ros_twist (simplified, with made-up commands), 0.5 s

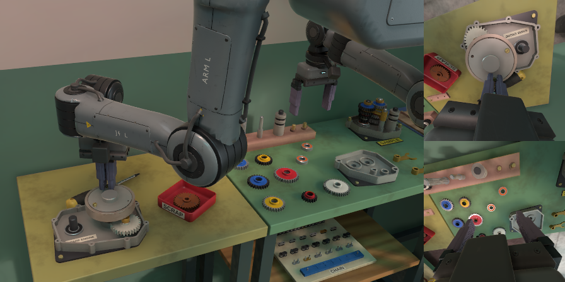R 428 -221 156, 0 0 -100, 0 -100 0, 94. L 358 346 91, 0 0 -100, 44 90 0, 8. Base. Camera -480 511 682, 78 -38 -50, -41 -91 5

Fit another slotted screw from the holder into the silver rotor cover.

right_twist: {linear: {x: 0.000, y: 0.000, z: 0.000}, angular: {x: 0.00, y: 0.00, z: 0.00}}
right_gripper: {position: 0.094}
left_twist: {linear: {x: 0.000, y: 0.000, z: 0.000}, angular: {x: 0.00, y: 0.00, z: 0.00}}
left_gripper: {position: 0.014}
cmd_vel: {linear: {x: 0.000, y: 0.000}, angular: {z: 0.000}}
